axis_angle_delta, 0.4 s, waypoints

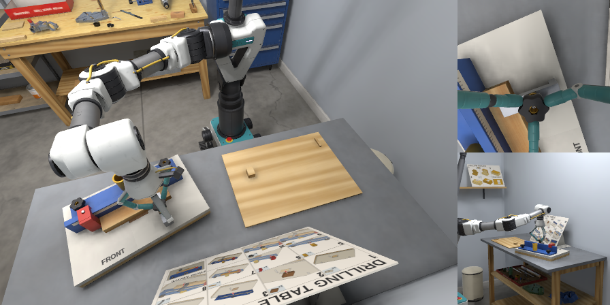R 659 -466 68, -1 0 -100, 76 -65 0, 30, tips 0 -22 167, 19 11 167, -18 10 167. Base. Camera 963 -365 654, -57 20 -79, 36 93 -2

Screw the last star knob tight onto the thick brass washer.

position: 0.0 0.0 -0.1; rotation: 0.16 0.03 -0.99 0.1; gripper: 1.3; thumb: 0.0 2.4 -1.5; index: -2.8 -1.6 -1.9; middle: 2.7 -1.6 -1.9
base: 0.0 0.0 0.0
